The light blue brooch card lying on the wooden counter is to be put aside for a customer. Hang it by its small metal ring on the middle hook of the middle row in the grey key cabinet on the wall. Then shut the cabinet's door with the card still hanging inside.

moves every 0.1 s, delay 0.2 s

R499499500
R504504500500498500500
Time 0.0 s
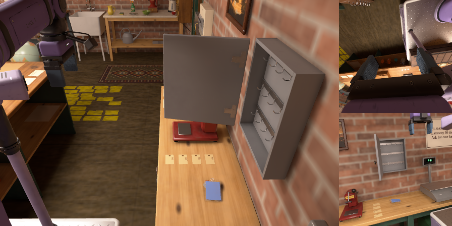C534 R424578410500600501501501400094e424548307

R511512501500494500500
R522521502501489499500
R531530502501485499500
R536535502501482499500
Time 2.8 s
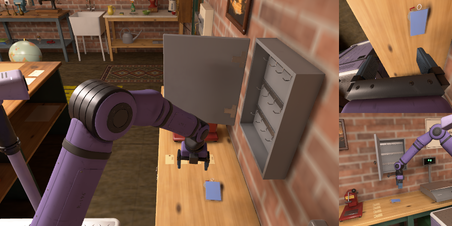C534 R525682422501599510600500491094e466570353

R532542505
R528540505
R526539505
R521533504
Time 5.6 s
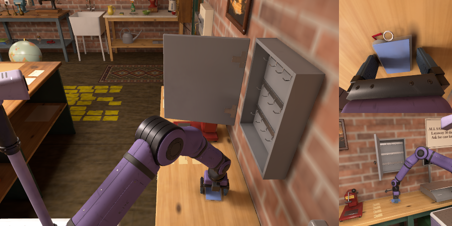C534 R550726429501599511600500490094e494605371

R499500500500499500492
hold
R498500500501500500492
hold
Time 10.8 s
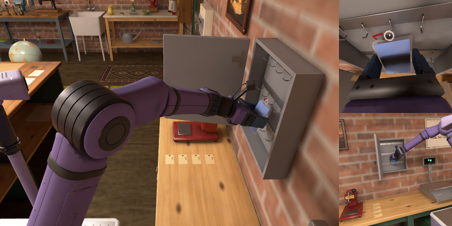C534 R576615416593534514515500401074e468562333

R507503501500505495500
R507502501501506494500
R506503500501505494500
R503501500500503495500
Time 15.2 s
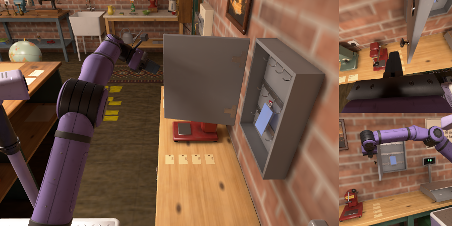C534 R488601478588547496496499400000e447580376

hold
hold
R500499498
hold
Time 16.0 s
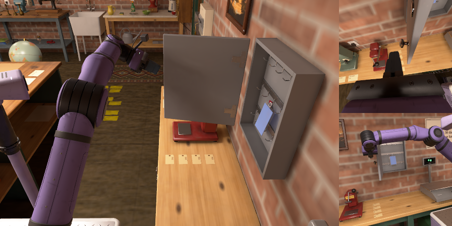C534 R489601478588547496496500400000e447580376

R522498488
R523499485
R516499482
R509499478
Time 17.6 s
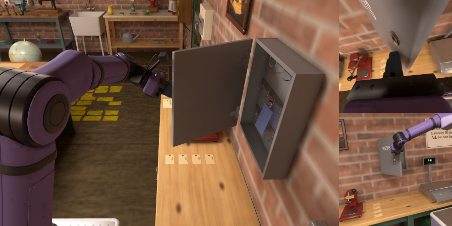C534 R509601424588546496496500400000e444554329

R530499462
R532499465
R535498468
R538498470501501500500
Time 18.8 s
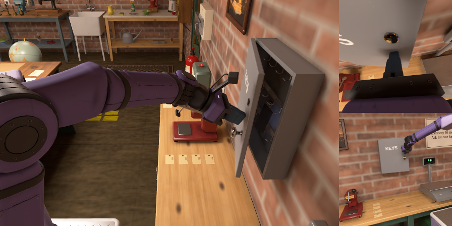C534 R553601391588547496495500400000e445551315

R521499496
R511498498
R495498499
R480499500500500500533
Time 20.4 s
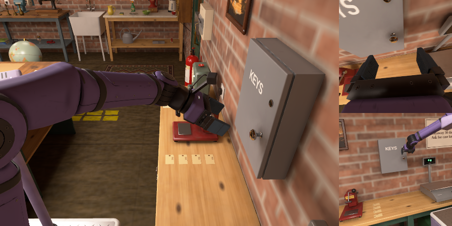C534 R538601390588547496496500400094e436549310

R498499501
hold
hold
hold
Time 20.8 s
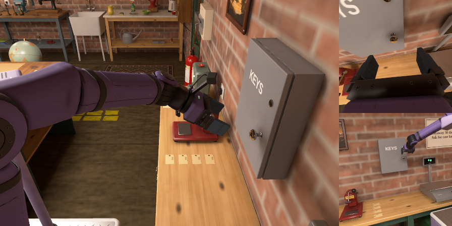C534 R538601390588547496496500400094e436549310

hold
hold
hold
hold
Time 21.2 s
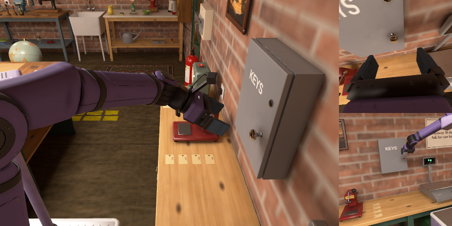C534 R538601390588547496496500400094e436549310

hold
hold
hold
hold
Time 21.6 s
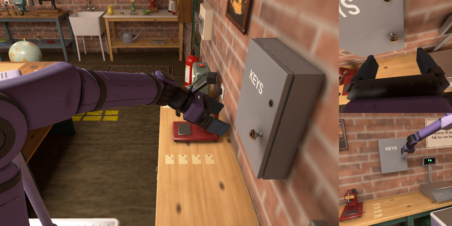C534 R538601390588547496496500400094e436549310

hold
hold
hold
hold
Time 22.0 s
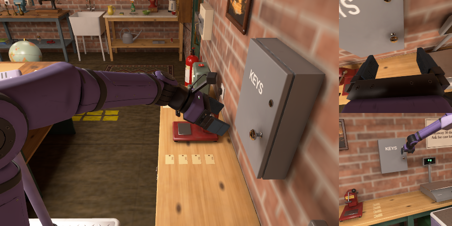C534 R538601390588547496496500400094e436549310

hold
hold
hold
hold
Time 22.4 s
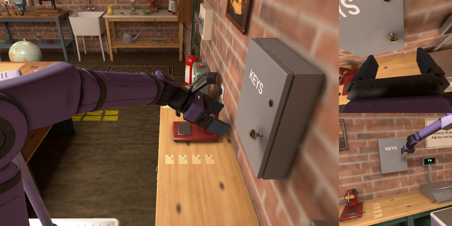C534 R538601390588547496496500400094e436549310

done
